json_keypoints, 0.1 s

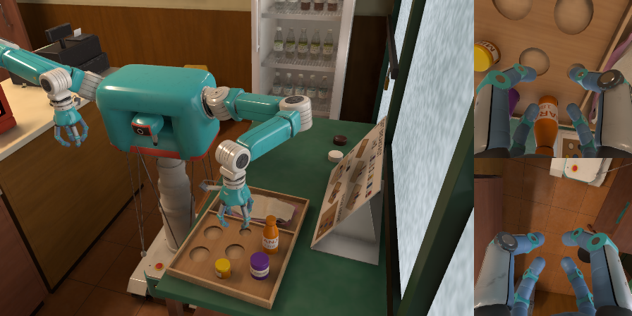R 330 -164 220, 0 -1 -100, 54 84 -1, 32, tips 0 -22 123, 23 0 123, 0 23 123, -23 0 123. L 449 438 115, 0 1 -100, -61 -79 -1, 54, tips 0 34 123, 34 0 123, 0 -34 123, -34 0 123. Base. Camera 1194 680 841, -80 -25 -55, -28 96 -3
{"right": {"points": [329.6, -163.3, 340.2, 315.4, -186.2, 220.4, 343.7, -142.3, 220.0], "thumb": [0.0, -22.5, 122.8], "index": [23.0, 0.0, 123.0], "middle": [0.0, 23.2, 123.2], "ring": [-22.9, 0.0, 122.8]}, "left": {"points": [449.1, 437.2, 234.8, 426.7, 409.1, 114.5, 472.2, 467.8, 115.2], "thumb": [0.0, 33.7, 123.2], "index": [33.7, 0.0, 123.0], "middle": [0.0, -34.0, 123.4], "ring": [-33.6, 0.0, 123.4]}, "base": [0.0, 0.0, 0.000]}

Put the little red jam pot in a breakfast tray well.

{"right": {"points": [329.4, -163.0, 340.3, 315.2, -186.0, 220.5, 343.6, -142.0, 220.2], "index": [23.5, 0.0, 123.6], "middle": [0.0, 23.1, 123.3], "ring": [-23.5, 0.0, 122.9]}, "left": {"points": [406.2, 463.0, 245.9, 385.8, 432.5, 125.8, 424.3, 495.9, 126.0], "thumb": [0.0, 34.0, 123.2], "index": [33.0, 0.0, 122.9], "middle": [0.0, -34.1, 123.3], "ring": [-33.8, 0.0, 123.4]}, "base": [0.0, 0.0, -0.001]}
